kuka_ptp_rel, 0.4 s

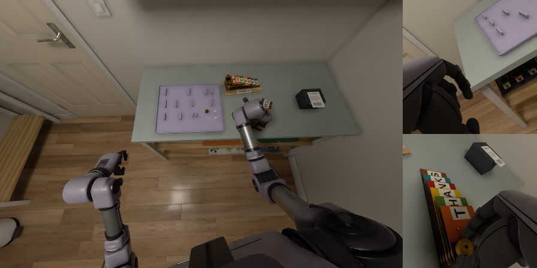R joints 13 9 90 -29 -100 81, 463 -434 82, 0 0 -100, 1 -100 0, 21, tips 14 28 124, 22 64 125, 5 63 125, -12 42 57, -28 39 51. L joints -7 17 133 17 -87 4, 410 299 146, 0 0 -100, -99 15 0, 15, tips 15 -25 109, 23 -67 109, 5 -43 74, -11 -40 66, -27 -38 59. Torso joints 557. Base. Head -17 69. Camera 213 -16 784, 35 -11 -93, -29 -96 0

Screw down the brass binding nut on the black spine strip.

R: PTP_REL {A1 -7.37, A2 4.53, A3 10.89, A4 9.71, A5 10.70, A6 -20.41}
R: GRIP(31.0)
R: SET_thumb({thumb_x 1.0, thumb_y -5.1, thumb_z 0.7})
R: SET_index({index_x 0.1, index_y 3.7, index_z 0.1})
R: SET_middle({middle_x 0.0, middle_y 6.5, middle_z 0.3})
R: SET_ring({ring_x 0.1, ring_y -1.7, ring_z 7.0})
R: SET_little({little_x 0.2, little_y -0.7, little_z 6.4})
L: PTP_REL {A1 -0.07, A2 -0.06, A3 0.05, A4 -0.04, A5 -0.01, A6 -0.02}
L: GRIP(15.2)
